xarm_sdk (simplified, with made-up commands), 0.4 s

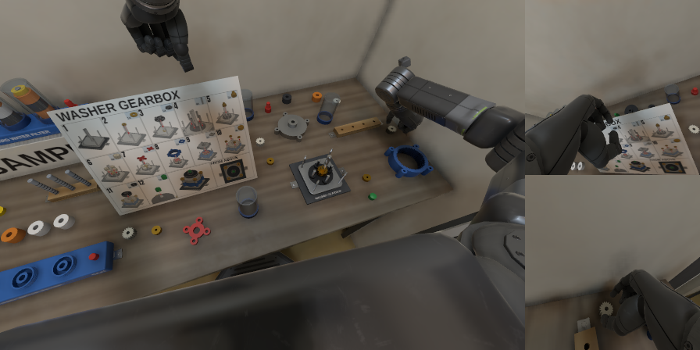R 469 -593 48, 29 -18 -94, -52 -85 0, 22, tips 15 21 125, 15 72 126, 7 44 74, -10 40 66, -21 39 60. L 458 57 343, 0 -1 -100, -91 -42 0, 6, tips 17 -32 106, 18 -62 108, 6 -44 75, -10 -40 66, -22 -39 59. Base. Head -12 59. Camera 71 -16 567, 48 -11 -87, -21 -98 0
right.set_servo_cartesian([469.4, -593.0, 48.2, 179.8, -19.8, -31.5])
right.set_gripper_position(193)
right.move_thumb(14.9, 21.1, 124.6)
right.move_index(15.1, 72.3, 125.7)
right.move_middle(6.6, 43.6, 73.9)
right.move_ring(-9.6, 39.9, 66.1)
right.move_little(-21.1, 39.2, 59.6)
left.set_servo_cartesian([457.6, 56.8, 343.2, 179.9, -0.4, -65.1])
left.set_gripper_position(50)
left.move_thumb(17.3, -32.3, 106.5)
left.move_index(18.0, -62.3, 107.7)
left.move_middle(6.3, -43.6, 74.5)
left.move_ring(-10.1, -40.1, 66.2)
left.move_little(-21.7, -38.9, 59.4)
base.move(0.0, 0.0, 0.0)
head.move(-11.9, 58.9)

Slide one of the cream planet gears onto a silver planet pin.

right.set_servo_cartesian([468.1, -594.7, 48.3, 179.7, -19.8, -31.4])
right.set_gripper_position(190)
right.move_thumb(15.1, 21.0, 124.6)
right.move_index(15.0, 72.3, 125.7)
right.move_ring(-9.7, 39.9, 66.2)
right.move_little(-21.2, 38.8, 59.7)
left.set_servo_cartesian([457.8, 56.7, 343.1, 179.9, -0.4, -65.1])
left.move_thumb(17.3, -32.1, 106.6)
left.move_index(18.0, -62.4, 107.8)
left.move_middle(6.3, -43.3, 74.1)
left.move_ring(-10.1, -40.2, 66.4)
left.move_little(-20.8, -38.8, 59.3)
base.move(-0.1, 0.0, 0.0)
